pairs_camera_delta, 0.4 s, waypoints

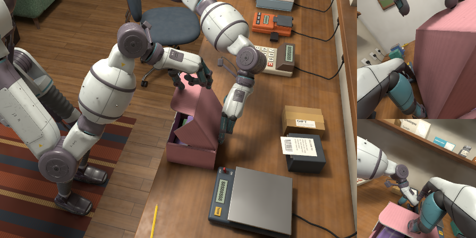R 50 -107 1029, 28 55 79, 94 1 -34, 44, tips 21 14 153, 21 102 154, 9 54 93. L 160 32 1160, -16 70 69, 23 -65 72, 64, tips 21 0 153, 21 -116 155, 9 -54 93. Base. Camera 1743, 0 -66 -75

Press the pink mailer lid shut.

R: position x=-3 y=+9 z=+11 rotation rx=+0.0 ry=+0.0 rz=-0.1 grip=+1 thumb thumb_x=+0 thumb_y=+0 thumb_z=+0 index index_x=+0 index_y=+0 index_z=+0 middle middle_x=+0 middle_y=+0 middle_z=+0 | L: position x=+0 y=+0 z=+0 grip=-1 thumb thumb_x=+0 thumb_y=-1 thumb_z=+0 index index_x=+0 index_y=+0 index_z=+0 middle middle_x=+0 middle_y=+0 middle_z=+0 | base forward=+0 left=+0 turn_left=+0.0
